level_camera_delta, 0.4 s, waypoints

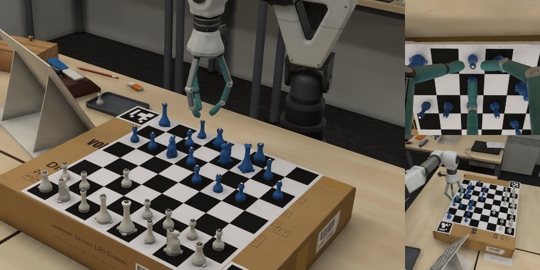R 27 638 1356, 0 100 0, 42 0 -91, 28, tips 0 -21 200, 18 11 200, -18 10 200. Base. Camera 815, 2 46 89, 100 -4 0

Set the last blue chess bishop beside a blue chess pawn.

R501534498500500500495t500503500i497498500m503498500 B500500500
